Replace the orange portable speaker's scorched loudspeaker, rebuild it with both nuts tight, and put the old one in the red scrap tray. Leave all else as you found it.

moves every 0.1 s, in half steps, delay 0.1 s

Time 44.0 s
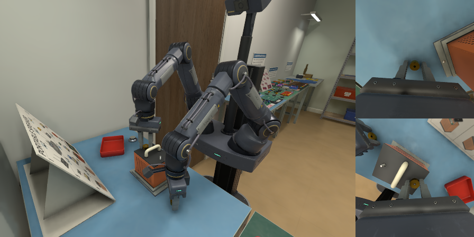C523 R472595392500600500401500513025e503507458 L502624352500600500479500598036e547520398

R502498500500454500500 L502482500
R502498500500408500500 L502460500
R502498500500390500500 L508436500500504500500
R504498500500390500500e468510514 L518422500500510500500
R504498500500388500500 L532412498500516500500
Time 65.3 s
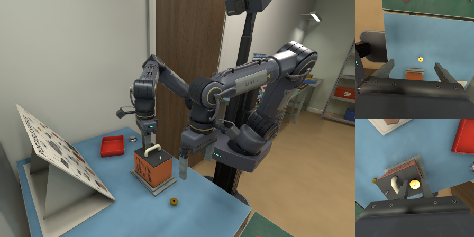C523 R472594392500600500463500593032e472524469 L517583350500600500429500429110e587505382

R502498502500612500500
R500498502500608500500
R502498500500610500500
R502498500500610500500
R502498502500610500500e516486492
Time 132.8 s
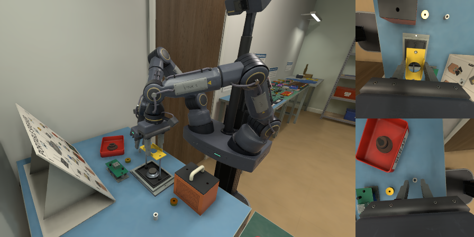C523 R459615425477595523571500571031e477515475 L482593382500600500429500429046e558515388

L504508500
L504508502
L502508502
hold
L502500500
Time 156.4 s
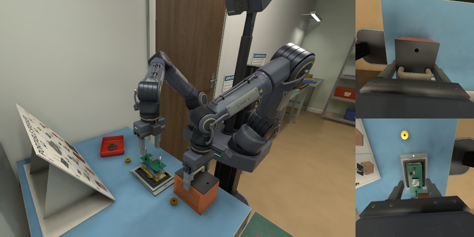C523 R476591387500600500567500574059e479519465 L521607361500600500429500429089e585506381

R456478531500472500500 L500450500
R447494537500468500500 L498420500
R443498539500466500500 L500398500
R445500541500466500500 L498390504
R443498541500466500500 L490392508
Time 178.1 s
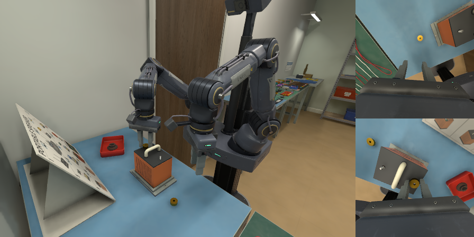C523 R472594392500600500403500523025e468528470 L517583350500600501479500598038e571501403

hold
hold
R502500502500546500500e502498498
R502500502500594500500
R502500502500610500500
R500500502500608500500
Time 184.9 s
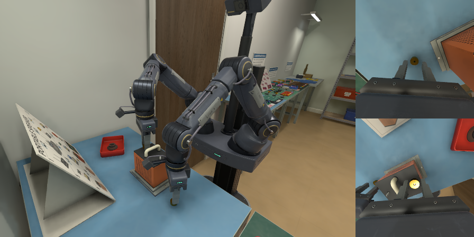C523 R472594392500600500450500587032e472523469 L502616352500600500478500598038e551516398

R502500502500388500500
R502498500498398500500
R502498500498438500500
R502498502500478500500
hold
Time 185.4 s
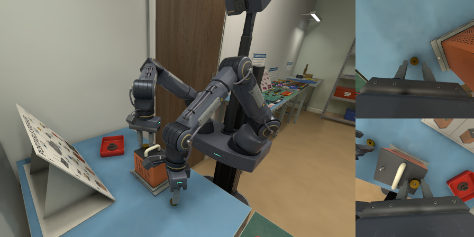C523 R472594392500600500403501524032e468528470 L502616352500600500478500598038e550516398

R502500500500500500486
hold
hold
R500498502
hold
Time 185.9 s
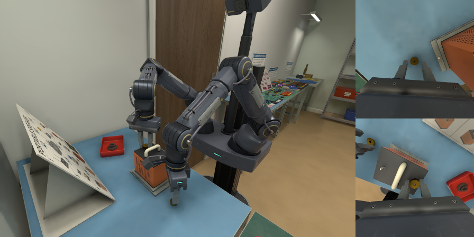C523 R472595392501600500403501523025e468528470 L502616352500600500478500598038e550516398

hold
hold
R502498502500500500504
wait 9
R502496500500546500500
R502496500500594500500e512488496
R502496500500610502500
R502496502500612502500
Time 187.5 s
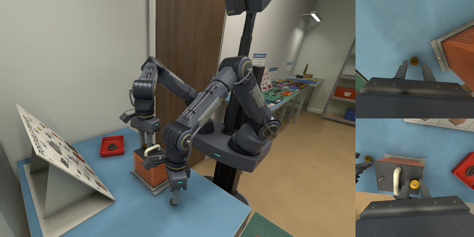C523 R472595392500600500429500571025e470525469 L502617352500600500478500598038e551516398

R502498502500610500500
R502498500500610500500
R502498500500610500500e514486492
R502498500500610500500
R502498502500612500500
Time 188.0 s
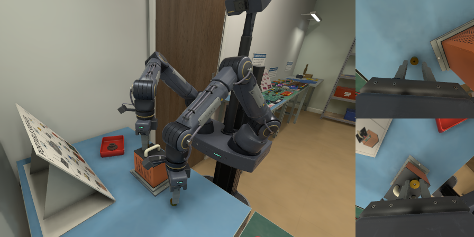C523 R472595392500600500515500599025e474521469 L502616352500600500478500598038e550516398

R502496502500612500500
R502496502502612500500
R502498502502610500500
R502498502500612500500
R502498502500608500500e514492492
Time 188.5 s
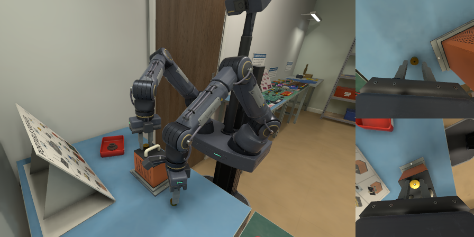C523 R472595392500600500593500537025e480516467 L502616352500600500478500598038e550516398

R502498502500612500500
R504498502500612500500
R504498502500610500500
R504498502500610500500
R504498502500610500500
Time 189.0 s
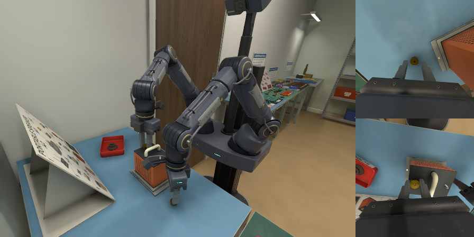C523 R472595392500600500579500438025e486512465 L502616352500600500478500598038e550516398

R504498502500610500500
R504498500500612500500
R504498500500608498500
R504498500500610500500e516496488
R504498502500610500500
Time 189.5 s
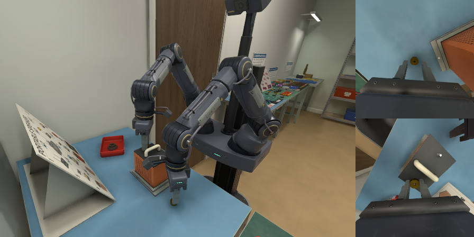C523 R472595392500600500486500401025e493509463 L502616352500600500478500598038e550516398

R502498502500610500500
R502498502500610500500
R502498502500610500500
R502498502500610500500
R502498502500612500500
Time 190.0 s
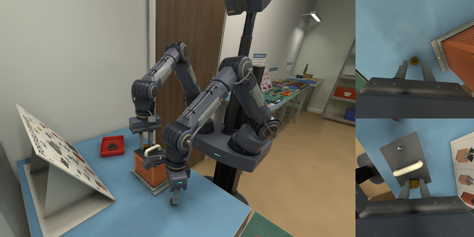C523 R472595392500600500407500462025e499507460 L502616352500600500478500598038e550516398

R502498502500600500500
R502496502500564500500
hold
hold
hold
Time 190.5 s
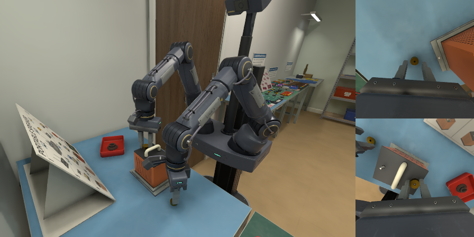C523 R472595392500600500402500520025e504506457 L502616352500600500478500598038e550516398

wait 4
R500494502500500500510 L502508500
R500494502500494500507 L504518500
R502496502500454500500 L504526502
R502498502500412500500 L504526502
R500500502500392500500 L502522502
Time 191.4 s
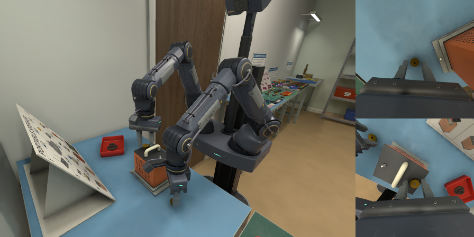C523 R472594392500600500400500496035e502506459 L502621352500600500478500598038e549518397

R500498500500392500500e466510511 L500516502500500500481
R502498502500390500500
R502498502500388500500
R502498502500390500500
R502498500500390500500
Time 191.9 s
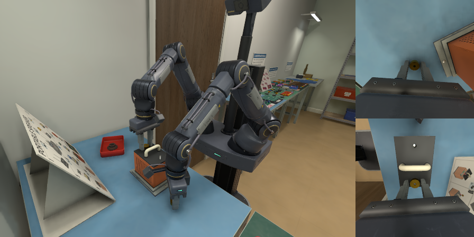C523 R472594392500600500443500418032e496508462 L502624352500600500478500598026e548519397

R502500500500392500500
R502500502500392500500
R502498502500390500500
R502498502500388500500
R500500500500392500500
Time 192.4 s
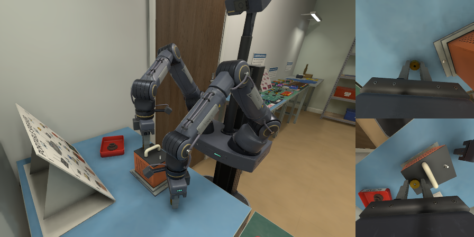C523 R472594392500600500543500410032e489510464 L502624352500600500478500598025e548519397

R500500502500390500500e470518508 L502496500
R502498502500390500500 L502482500
R502498502500390500500 L502462500
R502498500500392500500 L506438500
R502500500500392500500 L514420500
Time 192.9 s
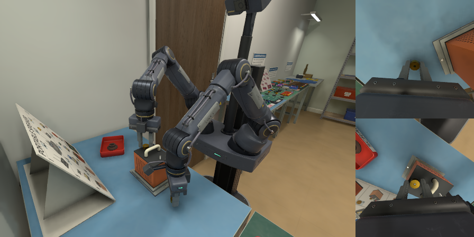C523 R472594392500600500600500492032e483514466 L502620352500600500478500598025e549517398

R502498502500390500500 L526412498
R502498502500390500500 L538414497
R502500500498390500500 L544416495
R502500500498392500500e474522506 L542422495
R502498502500390500500 L538430495
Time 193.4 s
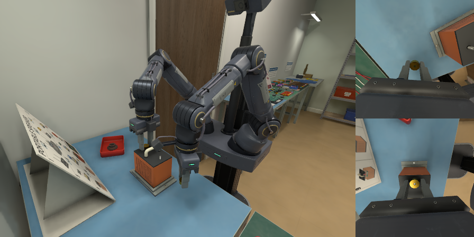C523 R472594391500600500558500581032e478518468 L509597351500600500478500598025e561507401

R500498502500390500500 L532442496
R502500502500388500500 L524458496
R502498500500392500500 L516474498
R500498500500388500500 L508486500
R502500502498390500500e478526504
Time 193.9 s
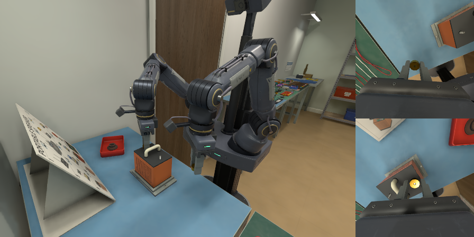C523 R472594392500600501449500586032e471524469 L517583350500600500478500598025e570501403

R502500502498392500500
R502498502500400500500
R502498500500434500500
hold
hold
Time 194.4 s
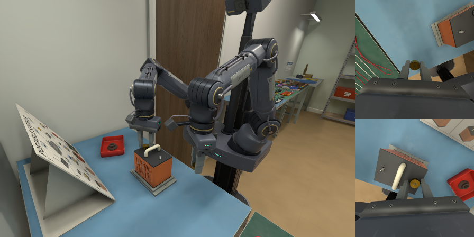C523 R472594392500600500403500523032e468529470 L517583350500600500478500598025e570501403

R502498502500500500486
hold
hold
hold
hold
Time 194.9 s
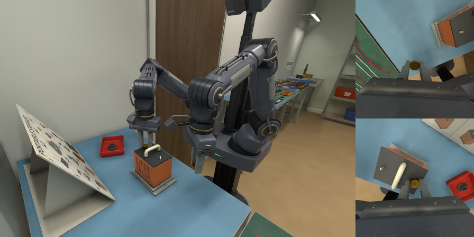C523 R472594392500600500403500523025e468528470 L517583350500600500478500598025e570501403

hold
hold
R502498500500500500504
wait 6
R502500502500548500500
R502500502500594500500
R502500502500608500500e514484498
R502500502500608500500
R502500502500610500500
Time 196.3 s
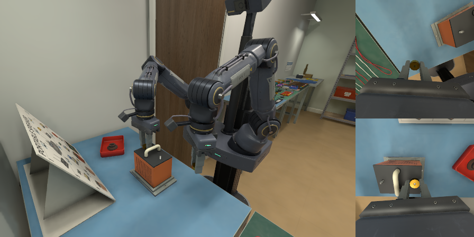C523 R472594392501600500429500570025e470525469 L517583350500600500478500598025e570501403

R500500502500612500500
R500500502500610500500
R500500502502612502500e516486492
R500500502502610500500
R502500502500612500500
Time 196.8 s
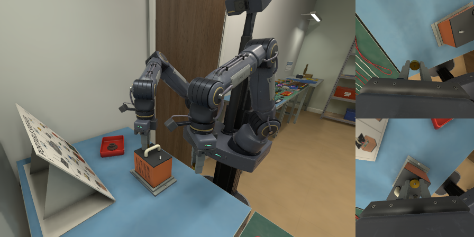C523 R472594391500600500524500597025e475520468 L517583350500600500478500598025e570501403

R502500502500612500500
R502500502502612500500
R502500502502610500500
R502500502500610500500
R502500502500610500500e516492492
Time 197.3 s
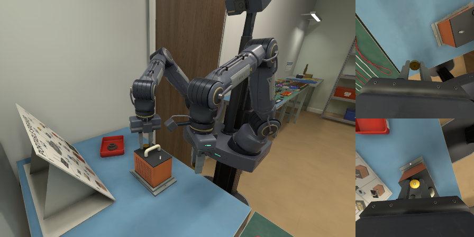C523 R472594391500600500599500516025e483514466 L517583350500600500478500598025e570501403

R502500502500608500500
R502500502500610500500
R502500502500610500500
R502500502500610500500
R502500502500608500500
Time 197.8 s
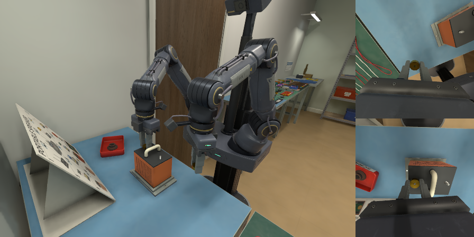C523 R472594391500600500564500423025e488511464 L517583350500600500478500598025e570501403

R502500502500612500500
R502500502500610500500
R502500502500610500500e516494488
R502500502500612500500
R502500502500612500500
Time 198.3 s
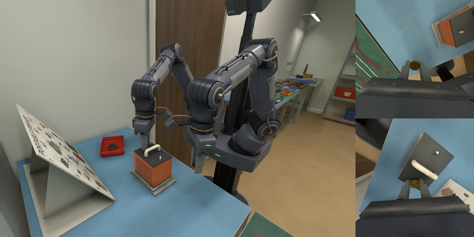C523 R472594392500600500477500403025e493509462 L517583350500600500478500598025e570501403

R502500502500610500500
R502500502500612500500
R502500502500612500500
R502500500500612500500
R502500502500604500500
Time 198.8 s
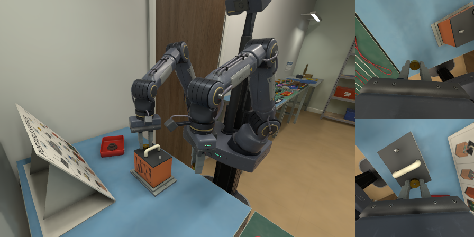C523 R472595392500600500404500471026e500507459 L517583350500600500478500598025e570501403

R502498502500456500500
R502498502
hold
hold
hold
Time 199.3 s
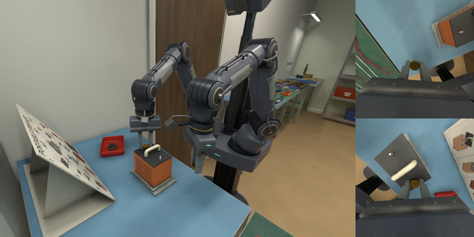C523 R472595391500600500403500474025e501507459 L517583350500600500478500598025e570501403

R502498502500498500510
R502498502500498500509
hold
hold
hold
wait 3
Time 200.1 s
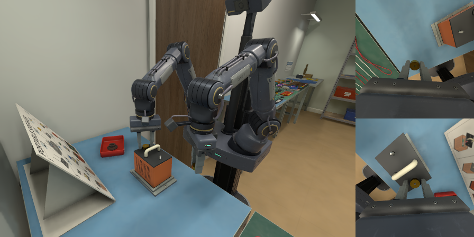C523 R472595392500600500404500473034e501507459 L517583350500600500478500598025e570501403

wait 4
R500500502
hold
hold
R502500502
hold
R502496502
R502478500
R498460504 L500498504
R486446518498494500500 L488498514500502500500
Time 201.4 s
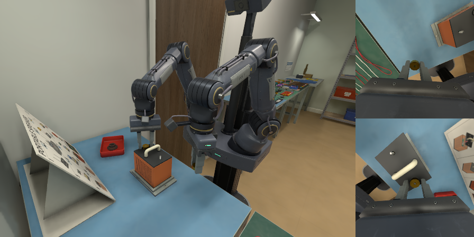C523 R472593392500600500404500473034e501506459 L517583350500600500478500598025e570501403

R471446536500486500500 L472498528500504500500
R453466557500476500500 L451496545500506500500
R441488571500468500500 L437496559500508500500
R435498579500466500500 L431496565500508500500
R437500577500466500500 L433496561500508500500
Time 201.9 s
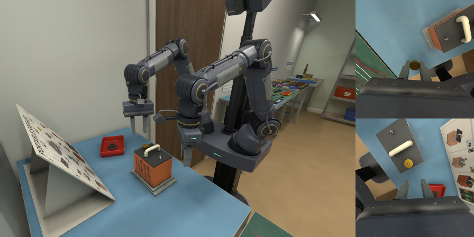C523 R462583403500600499410500457034e498503470 L507583359500600500482500598025e566503407

R447500567500470500500 L441496551500506502500
R455498555500476500500 L451496545500506502500
R467498542502482500500 L461496537
R480498526502490502500 L470498530500504500500
R492498512500496502500 L480498522
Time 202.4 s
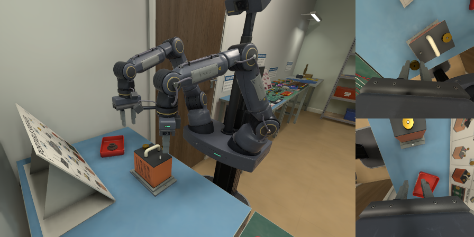C523 R448583419501600499423500436034e494502479 L492582373500600500488500599025e558506412

R500498504500498500500 L488498514500502500500
L496498506
hold
hold
hold
hold
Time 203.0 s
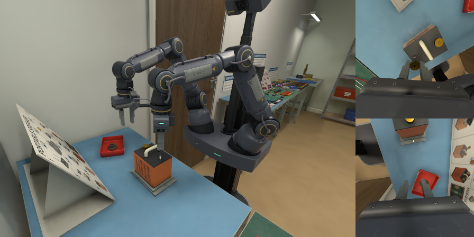C523 R447583421500600500425500434034e493502480 L488582376500600500490500599025e555507413

hold
hold
hold
hold
hold
R504498500
hold
hold
R502498500
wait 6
L502518500
L500538500
L500540500
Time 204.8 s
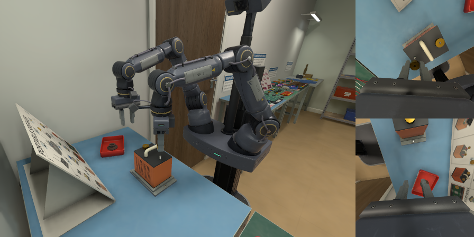C523 R447583421500600500425500434034e493502480 L488585376500600500490500599025e555508413

L502530500
L502514500
hold
L502498502
hold
hold
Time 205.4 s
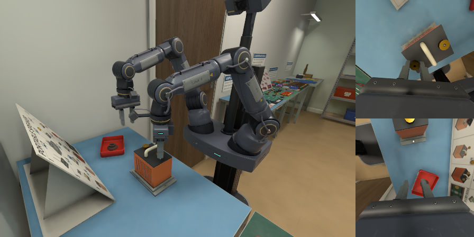C523 R447583421500600500425500434034e493502480 L488591376500600500490500599025e553509413

hold
L502500500
L502504500
L504508500
L504508500
L502508500
L502508500
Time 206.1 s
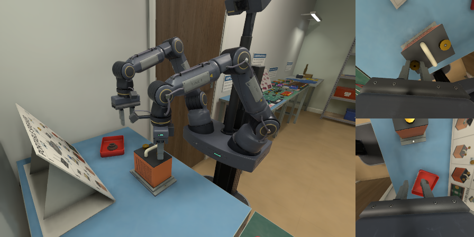C523 R447583421500600500425500434034e493502480 L488592376500600500490500599025e553509413

L502508500
L502508500
L502506500
L502498500
hold
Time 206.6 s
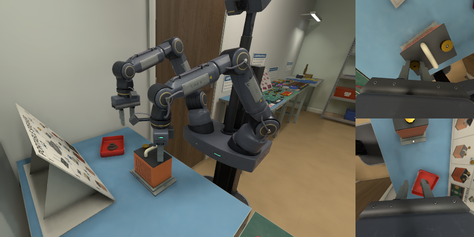C523 R447583421500600500425500434034e493502480 L488594376500600500490500599025e552510413

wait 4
L502498500500546500500
L502498500500592500500
L502498502500608500500
L502498502500610500500
L502498502502610500500
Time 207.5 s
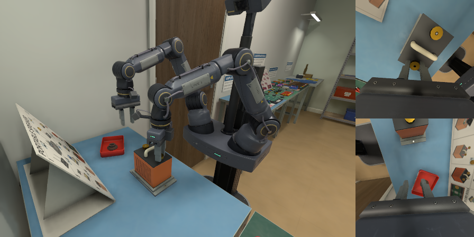C523 R447583421500600500425500434034e493502480 L488594375501600500542500591025e554509408

L502498502502608500500
L502498502502610500500
L502498502502608500500
L502498502500606500500
L502498500500606500500
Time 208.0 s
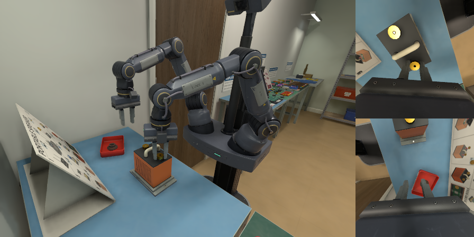C523 R447583421500600500425500434034e493502480 L488594376500600500599500510025e558509400

L502498500502608500500
L502496500500608500500
L502496500500606500500
L502496500500610500500
L502496500500608500500
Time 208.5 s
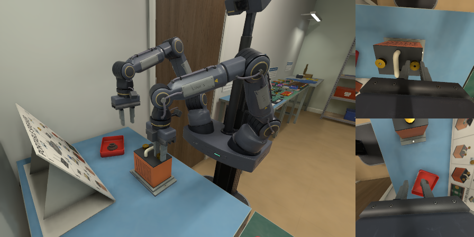C523 R447583421500600500425500434034e493502480 L488594376500600500553500415025e561511392

L504496502500608500500
L504496502500608500500
L502496502500606500500
L502496500500608500500
L502496500500610500500
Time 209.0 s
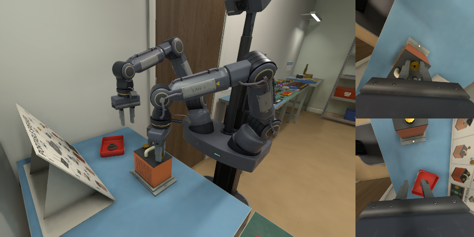C523 R447583421500600500425500434034e493502480 L488594376500600500465500406025e563513386

L502496502500608500500
L502496502500608500500
L502496500500610500500
L502496500500608500500
L502496500500606500500
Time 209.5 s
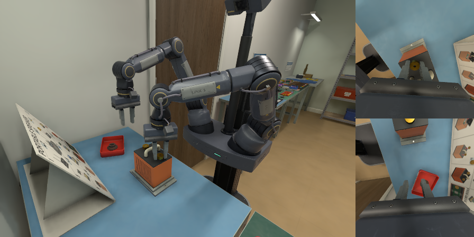C523 R447583421500600500425500434034e493502480 L488594376501600500400501493025e564518379

L502496500500608500500
L502496500500610500500
L502496502500606500500
L502496502500608500500
L502496502500600500510
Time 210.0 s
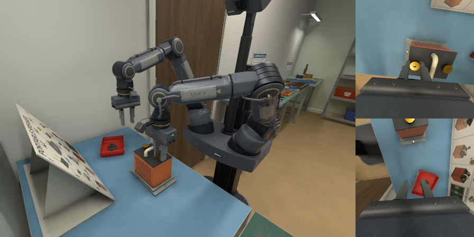C523 R447583421500600500425500434034e493502480 L488594376501600500434501575025e565521375

L502496500500564502507
L502496500500522502500
hold
hold
hold
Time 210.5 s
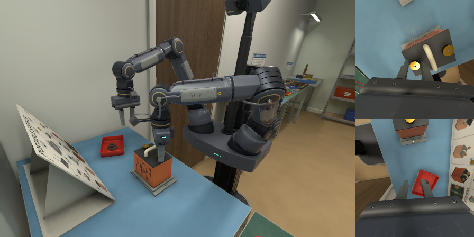C523 R447583421500600500425500434034e493502480 L488594375500600500476500597032e565523372

hold
L502500502
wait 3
L502498500500454500500
L502498500502408500500
L502498502500390500500
